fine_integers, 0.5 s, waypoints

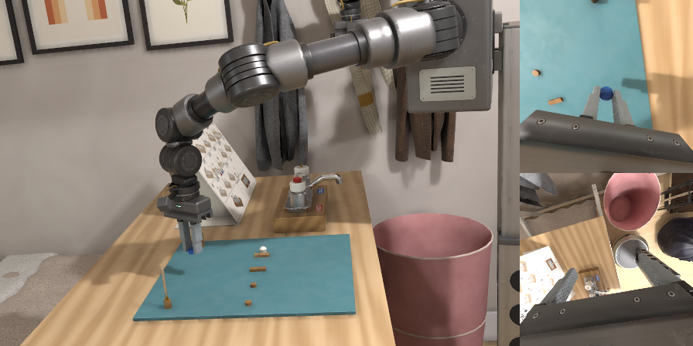R 380 -399 410, -1 0 -100, -97 -23 0, 110. L 588 423 80, 0 0 -100, 96 -28 0, 23. Base. Camera -57 1492 575, 38 -89 -26, -92 -37 -10
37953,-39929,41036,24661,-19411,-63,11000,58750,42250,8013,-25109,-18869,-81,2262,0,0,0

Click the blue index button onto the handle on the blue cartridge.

38019,-39980,40997,24663,-19411,-65,11000,54690,21574,12292,-28925,-12254,44,1157,19,4,0
